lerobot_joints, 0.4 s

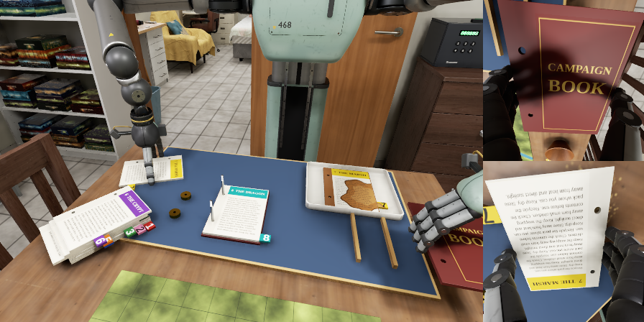R joints 89 83 -117 120 -65 -14 -77, 341 -421 25, -1 0 -100, -93 -36 1, 125, tips 0 -79 143, 23 64 146, 0 64 146, -23 65 146. L joints 103 35 -123 77 -66 17 40, 615 292 120, 0 -4 -100, 4 100 -4, 126, tips 0 79 143, 23 -72 146, 0 -71 146, -23 -71 146. Torso joints 720. Base. Camera 1013 -24 506, -83 -15 -54, -17 99 -1
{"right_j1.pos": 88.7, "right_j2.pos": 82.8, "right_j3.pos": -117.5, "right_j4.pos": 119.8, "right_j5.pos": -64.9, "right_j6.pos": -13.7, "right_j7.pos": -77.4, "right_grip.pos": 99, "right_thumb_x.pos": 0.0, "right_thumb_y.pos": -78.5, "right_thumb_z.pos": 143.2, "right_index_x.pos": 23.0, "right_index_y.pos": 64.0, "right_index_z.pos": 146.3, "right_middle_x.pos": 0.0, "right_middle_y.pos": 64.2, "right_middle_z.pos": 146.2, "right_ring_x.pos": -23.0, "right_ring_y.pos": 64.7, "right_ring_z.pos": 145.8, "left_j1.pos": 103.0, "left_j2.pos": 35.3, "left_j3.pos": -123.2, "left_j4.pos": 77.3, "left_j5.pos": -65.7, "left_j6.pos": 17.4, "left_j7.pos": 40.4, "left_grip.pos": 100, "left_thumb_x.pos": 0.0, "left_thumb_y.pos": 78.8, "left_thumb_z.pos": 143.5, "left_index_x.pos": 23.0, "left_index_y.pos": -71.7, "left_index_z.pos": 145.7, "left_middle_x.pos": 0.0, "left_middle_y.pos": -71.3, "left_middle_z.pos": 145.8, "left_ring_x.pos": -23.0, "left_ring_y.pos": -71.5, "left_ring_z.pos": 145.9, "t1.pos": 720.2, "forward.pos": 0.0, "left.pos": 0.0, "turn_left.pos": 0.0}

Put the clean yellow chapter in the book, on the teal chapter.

{"right_j1.pos": 91.1, "right_j2.pos": 82.2, "right_j3.pos": -119.9, "right_j4.pos": 116.8, "right_j5.pos": -64.3, "right_j6.pos": -12.4, "right_j7.pos": -66.1, "right_grip.pos": 88, "right_thumb_x.pos": 0.0, "right_thumb_y.pos": -68.4, "right_thumb_z.pos": 146.6, "right_index_x.pos": 23.0, "right_index_y.pos": 59.7, "right_index_z.pos": 147.2, "right_middle_x.pos": 0.0, "right_middle_y.pos": 59.3, "right_middle_z.pos": 147.2, "right_ring_x.pos": -23.0, "right_ring_y.pos": 58.1, "right_ring_z.pos": 147.4, "left_j1.pos": 103.0, "left_j2.pos": 35.3, "left_j3.pos": -123.2, "left_j4.pos": 77.2, "left_j5.pos": -65.7, "left_j6.pos": 17.5, "left_j7.pos": 40.3, "left_grip.pos": 93, "left_thumb_x.pos": 0.0, "left_thumb_y.pos": 59.3, "left_thumb_z.pos": 150.4, "left_index_x.pos": 23.0, "left_index_y.pos": -62.7, "left_index_z.pos": 148.7, "left_middle_x.pos": 0.0, "left_middle_y.pos": -60.2, "left_middle_z.pos": 148.8, "left_ring_x.pos": -23.0, "left_ring_y.pos": -61.9, "left_ring_z.pos": 148.7, "t1.pos": 720.3, "forward.pos": 0.0, "left.pos": 0.1, "turn_left.pos": 0.0}
